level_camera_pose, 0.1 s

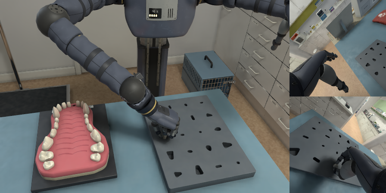R 79 639 598, 0 100 0, 100 0 5, 2, tips 15 34 122, 16 59 124, 6 43 70, -10 40 62, -21 39 56. L 382 358 621, 0 100 0, -8 0 100, 96, tips 15 12 123, 21 -106 124, 4 -106 125, -13 -107 122, -28 -104 102. Base. Camera 682, 1 63 78, 100 -2 0
R520660399500600500600500505002t500500500i500500500m500500500r500500500l500500500 L596589405500600500492500600096t500500500i500500500m500500500r500500500l500500500 B500500500

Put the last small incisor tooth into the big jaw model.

R520661399500600500600500505010t499494501i499506501m500499503r500500502l500500503
